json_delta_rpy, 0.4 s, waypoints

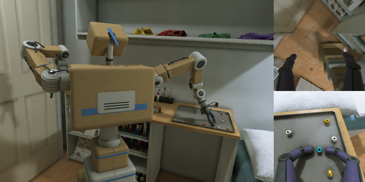R -90 -715 7, -46 -33 -82, -59 81 1, 27, tips 0 -22 131, 0 21 131. L 409 216 137, 0 0 -100, 0 -100 0, 126, tips 0 75 146, 0 -74 147. Base. Camera -936 276 521, 88 -41 -25, -41 -91 5

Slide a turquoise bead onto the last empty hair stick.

{"right": {"position": {"x": 0.1, "y": 0.0, "z": 0.1}, "rotation": {"roll": 0.0, "pitch": -0.2, "yaw": 0.1}, "grip": 0.11, "thumb": {"thumb_x": 0.0, "thumb_y": 7.4, "thumb_z": -0.9}, "index": {"index_x": 0.0, "index_y": -5.0, "index_z": 0.0}}, "left": {"position": {"x": -0.1, "y": -0.2, "z": 0.1}}, "base": {"forward": 0.2, "left": 0.1, "turn_left": 0.0}}
